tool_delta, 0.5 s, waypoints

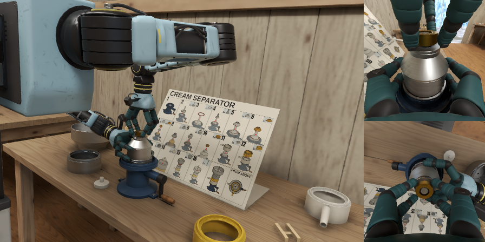R -119 257 909, 0 100 0, -90 0 43, 26, tips 19 -22 130, 19 21 131, -19 22 131, -19 -21 131. L -121 328 910, 77 18 -62, -63 0 -78, 74, tips 19 45 131, 19 -45 131, -19 -51 131, -19 51 131. Base. Camera 473, 2 22 97, 100 -9 0

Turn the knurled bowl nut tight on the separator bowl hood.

R500501500500500344500t500500500i500500500m500500500r500500500 L500500500500500500485t500489500i500518500m500520500r500481500 B500500500
